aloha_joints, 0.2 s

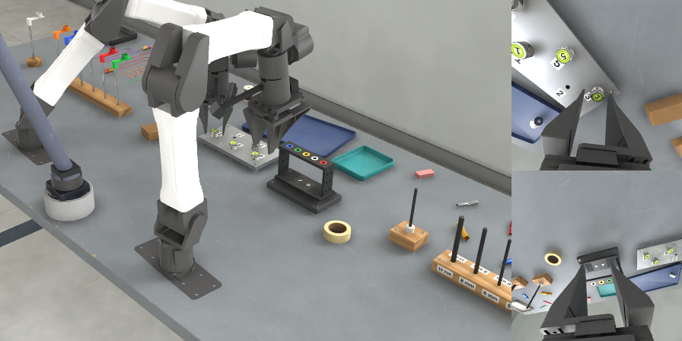R joints 10 -3 97 76 91 10, 308 -254 160, 16 0 -99, 0 100 0, 42. L joints 30 42 68 70 90 74, 417 45 34, 1 0 -100, -69 72 -1, 40. Camera -579 -1245 885, 57 65 -51, 76 -65 3
[0.526, 0.725, 1.179, 1.228, 1.579, 1.293, 0.53, 0.168, -0.045, 1.700, 1.330, 1.595, 0.172, 0.56]

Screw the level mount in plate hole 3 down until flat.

[0.523, 0.647, 1.303, 1.180, 1.579, 1.702, 0.53, 0.168, -0.045, 1.700, 1.330, 1.595, 0.172, 0.56]
